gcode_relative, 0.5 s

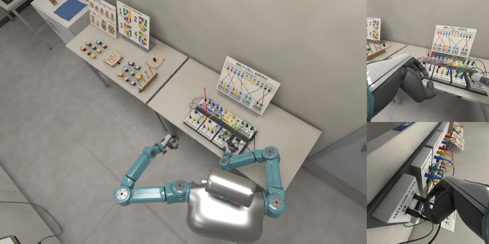R 464 -43 894, 55 -64 -53, 76 65 1, 0, tips 17 37 106, 19 53 108, 6 45 63. L 376 323 1061, 7 -70 -71, -100 -9 0, 9, tips 18 -30 106, 18 -64 108, 6 -43 74. Base. Camera -11 54 2387, 37 18 -91, 16 -98 -13

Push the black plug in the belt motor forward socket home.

T1 G91 G1 X-1.4 Y3.9 Z12.3 A0.3 B-0.2 C-0.1 S8.8
T1 M100 (thumb) -0.7 -17.0 6.6
T1 M100 (index) -3.5 21.1 5.7
T1 M100 (middle) 0.0 -1.8 7.9
T2 G91 G1 X0.0 Y0.0 Z0.0 A0.0 B0.0 C0.0 S8.7
